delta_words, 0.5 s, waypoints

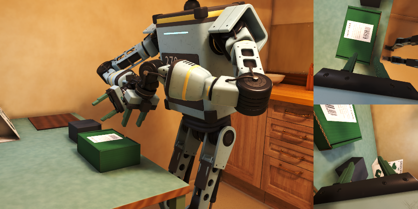R -238 264 1194, -73 46 -50, -38 -89 -26, 69. L -83 256 979, -35 89 28, 82 14 56, 48. Base. Camera 1205, 0 19 98, 100 -2 0

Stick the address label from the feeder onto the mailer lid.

R right 0 tipaway 0 L right 50 up 33 near 61 tipnear 7 ccw 1 tipleft 3 open 22
